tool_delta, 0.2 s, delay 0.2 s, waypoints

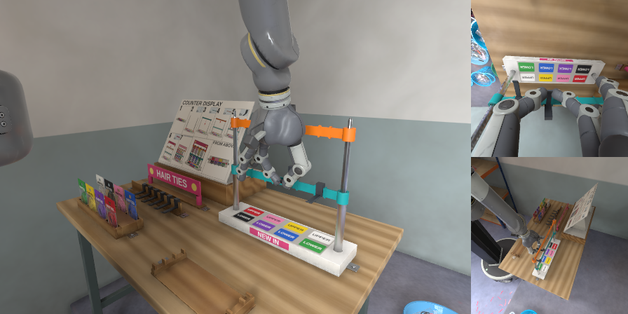R 101 198 564, 14 95 26, -75 -7 66, 5, tips 0 -15 176, 30 95 177, 0 13 178, -30 102 174. Base. Camera 375, 0 25 97, 100 1 0

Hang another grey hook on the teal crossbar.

R498499500501500500495t500506498i500500500m500490496r500506496 B500500500
